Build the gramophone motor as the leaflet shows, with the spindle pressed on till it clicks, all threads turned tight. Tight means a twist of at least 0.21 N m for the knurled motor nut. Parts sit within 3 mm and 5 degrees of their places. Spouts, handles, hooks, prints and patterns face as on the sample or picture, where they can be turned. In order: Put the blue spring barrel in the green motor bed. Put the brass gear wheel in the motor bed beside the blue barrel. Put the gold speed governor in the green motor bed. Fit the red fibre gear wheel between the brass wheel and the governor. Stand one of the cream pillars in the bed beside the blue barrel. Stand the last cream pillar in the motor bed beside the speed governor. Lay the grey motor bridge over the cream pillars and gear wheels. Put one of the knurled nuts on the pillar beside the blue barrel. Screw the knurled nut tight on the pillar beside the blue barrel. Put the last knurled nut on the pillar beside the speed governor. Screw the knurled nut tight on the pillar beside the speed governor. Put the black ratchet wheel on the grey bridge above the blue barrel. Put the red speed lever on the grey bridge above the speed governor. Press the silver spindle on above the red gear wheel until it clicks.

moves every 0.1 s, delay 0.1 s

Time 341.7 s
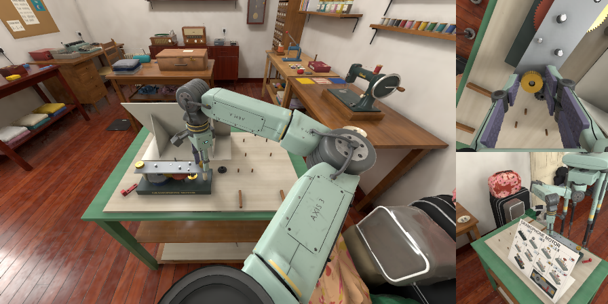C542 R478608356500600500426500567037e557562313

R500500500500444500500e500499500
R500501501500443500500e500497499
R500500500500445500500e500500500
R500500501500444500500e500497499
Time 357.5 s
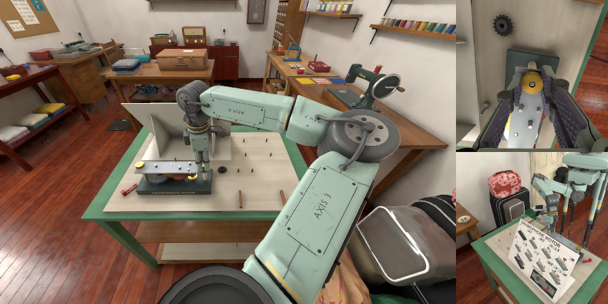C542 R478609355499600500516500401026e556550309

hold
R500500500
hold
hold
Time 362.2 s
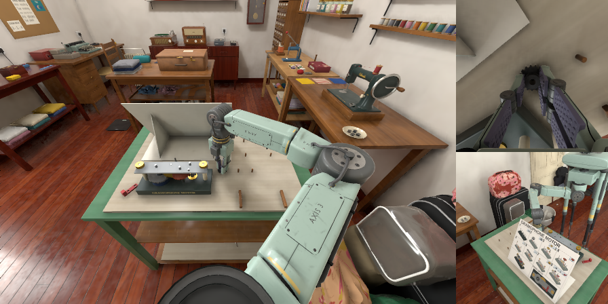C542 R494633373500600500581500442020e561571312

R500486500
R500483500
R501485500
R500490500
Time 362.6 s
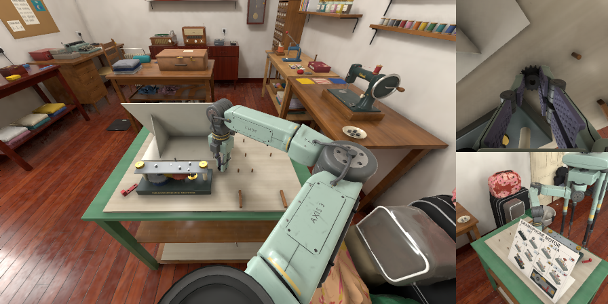C542 R494628373500600500581500442020e561568311

hold
hold
hold
R497491499500499500500
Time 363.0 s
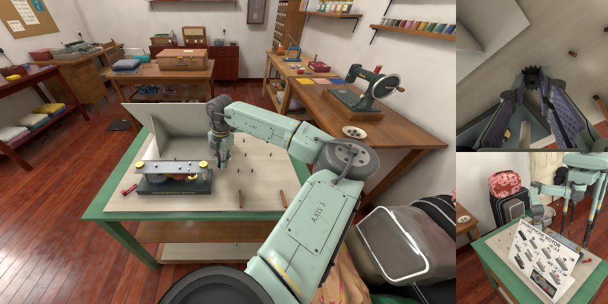C542 R494626373500600500581500442020e560567311

R494480498501498500500
R487467498503496499500
R479460497505494499500
R470459495506491499500
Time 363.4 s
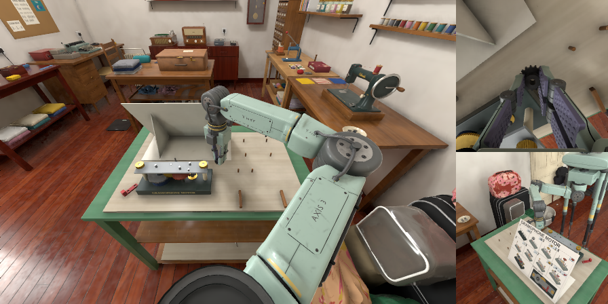C542 R487612372501600506585502448020e558561312

R462463493507489499500
R456471491506487499500
R452478490504486499500e473489517
R449484487501487499500
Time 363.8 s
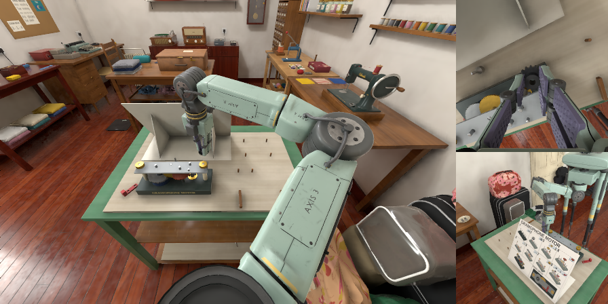C542 R471601369501599513593504462020e549553317

R447490485499487499500
R447495483497488499500
R447499482495488499500
R451503482494489500500
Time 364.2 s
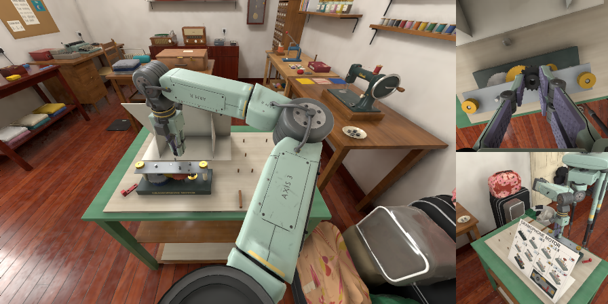C542 R447599361501600508598501481020e533551325

R455507481493490501500
R468510485495493501500
R479511490496495501500
R491506496
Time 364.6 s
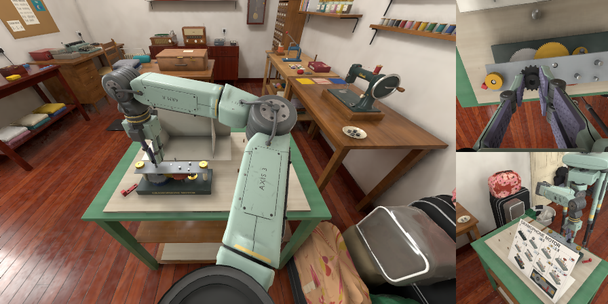C542 R435603356500600501600500491020e522553331

R497502499
hold
hold
R501504499
R501507499
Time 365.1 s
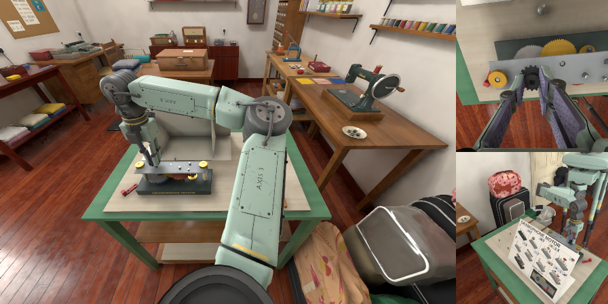C542 R434603356499600501600501491020e521554331

R501508499
R500506500
R500506500
R500505500
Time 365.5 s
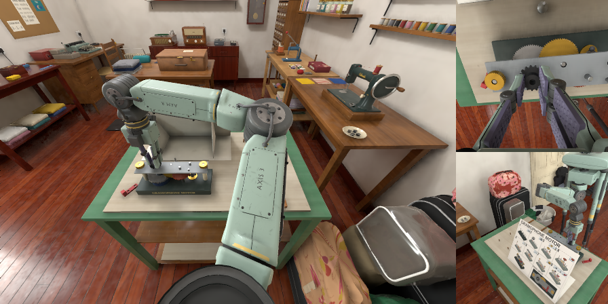C542 R435606355499600501600501491020e522555331

R500506500
R500505500
hold
R500501500
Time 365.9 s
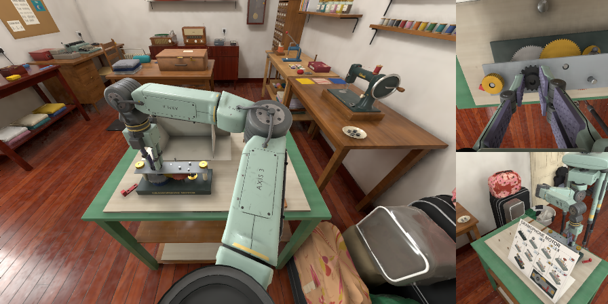C542 R434608355499600501600501491020e522556331

hold
hold
R500500500500500500511
hold
hold
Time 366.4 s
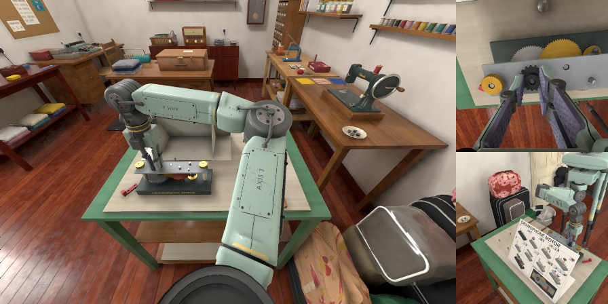C542 R434608355499600501600501491024e522556331

hold
hold
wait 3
R500492500
R498485499500501500505e496496500
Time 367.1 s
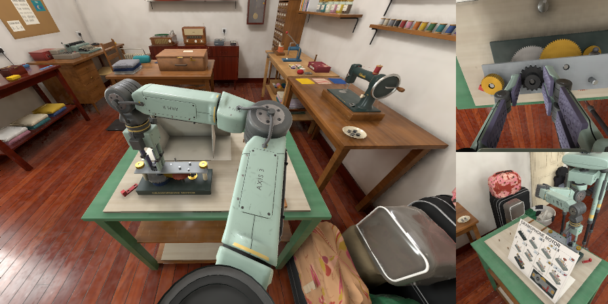C542 R435608355499600501600501491031e522555331

R488482494501505501500
R478486489502509502500
R467491483503512503500
R461499478503514503500
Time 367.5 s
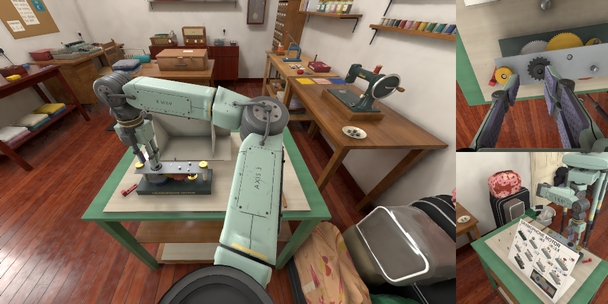C542 R428602352498600503598503482036e516552332

R459509476501515503500
R461518477500514502500
R466530484498513500500
R472539492497512498500
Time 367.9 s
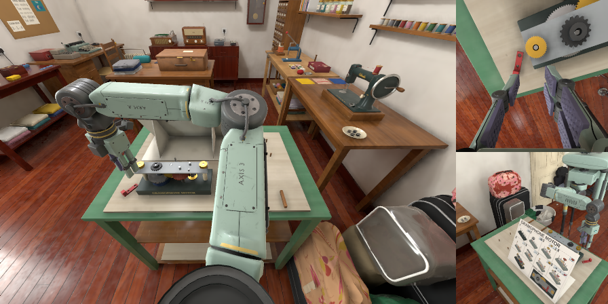C542 R410609342496600505591505460036e503551333

R480543502497510498500
R487542507497507498500
R493533507498504498500
R496523504499502499500
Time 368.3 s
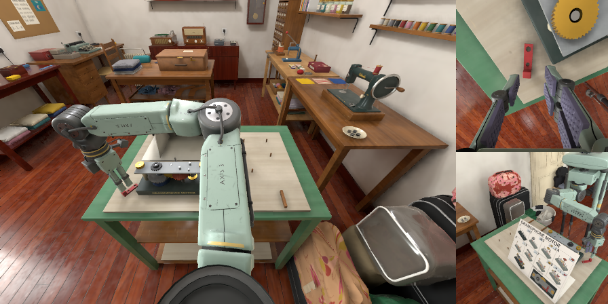C542 R404624343500600500587500450036e494559336

R498512501
hold
hold
hold
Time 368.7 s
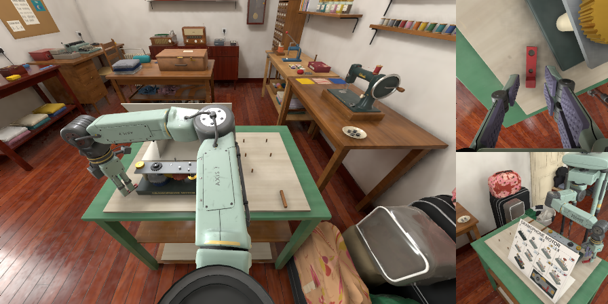C542 R403628344500600500586500449036e493561336

R499502501500502500500
R499506501500503501500
R499511500e500509502
R500513500500501500500
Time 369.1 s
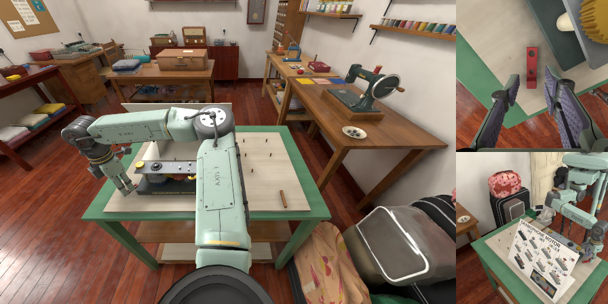C542 R403630344499600500585501447036e493562337

R499512500
R500508500
R500505500
hold
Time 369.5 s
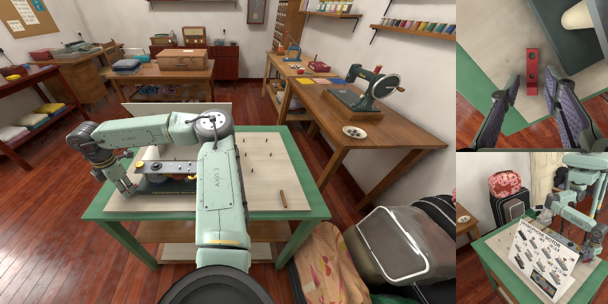C542 R403634344500600500585500447036e493564337

hold
R500500500500500500475
hold
hold
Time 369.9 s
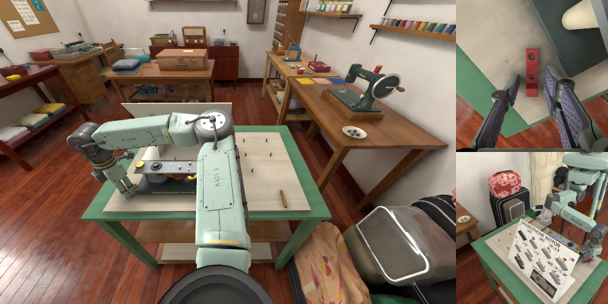C542 R403634344500600500585500447032e493564337

hold
hold
hold
hold
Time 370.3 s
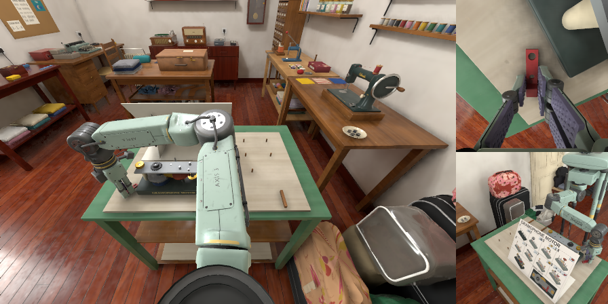C542 R403634344500600500585500447015e493564337

hold
R500498500
R500492500
R500486500
R500484500
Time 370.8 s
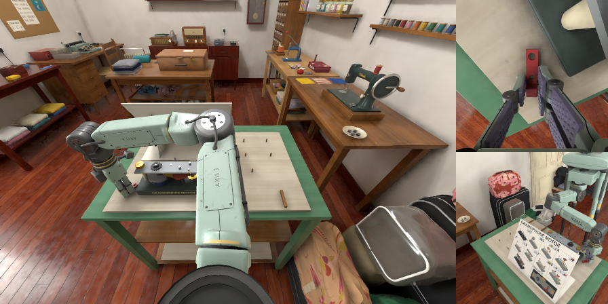C542 R403631344500600500585500447015e493563337

R500484500
R500490500
hold
hold
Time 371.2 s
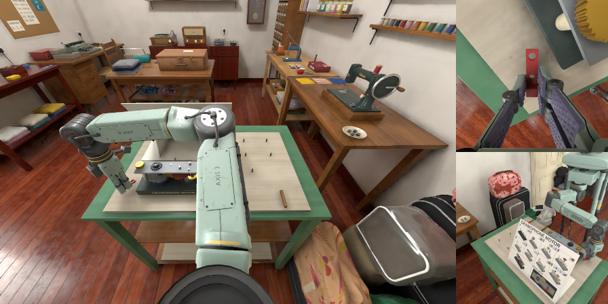C542 R403627344500600500585500447015e493561336

R504492497
R510482493499498500500
R520474485499496499500
R529471477499494498500
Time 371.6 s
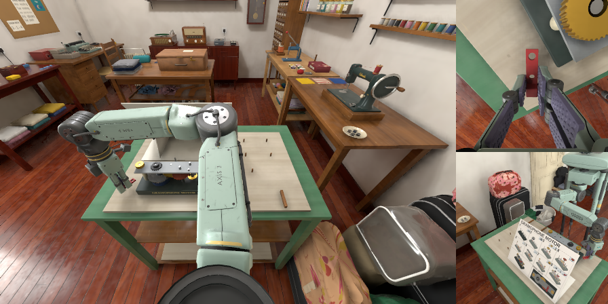C542 R407621341500600500586500449015e497557335

R538472473499491497500
R544474476498489497500
R549477486497487497500e541493492
R551479498497487497500e543498491
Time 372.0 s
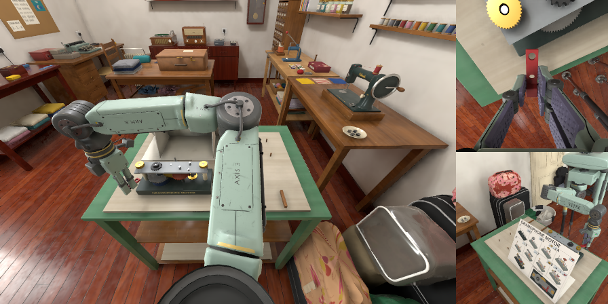C542 R424610332503600499593497462015e513551332

R550482512498486498500e542502490
R550484524498486499500e542506489
R547488531499487500500
R545491533500487501500
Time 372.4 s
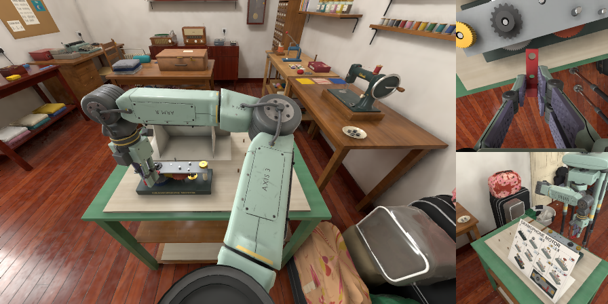C542 R442604339504600497598495479015e530553327

R545495529501487502500
R544499522501488503500
R535504510501491503500
R525507502501493502500
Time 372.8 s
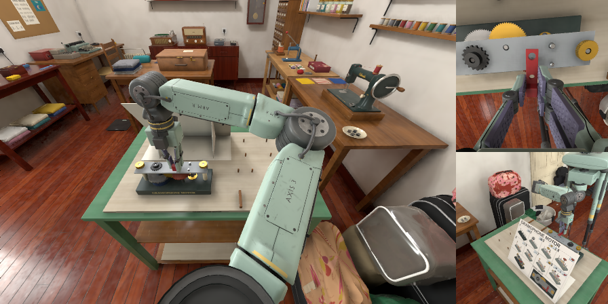C542 R461602349501600498600499496015e546558321

R512506498
hold
R499500499500500500500
hold
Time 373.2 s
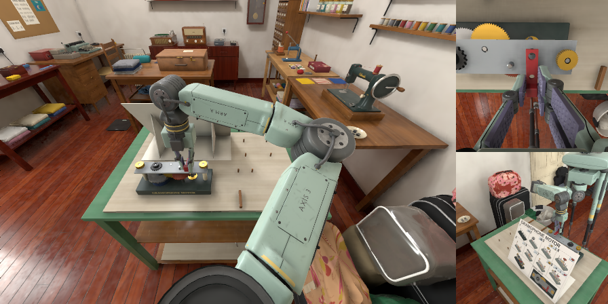C542 R465604349500600499600500501015e549560319

R500500500
R500503502
R500507502
R500508501
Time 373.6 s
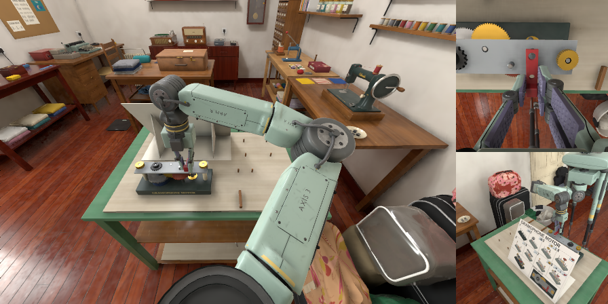C542 R465605349500600499600500501015e549560319

R500507500
R500505500
R500505500
R500506500
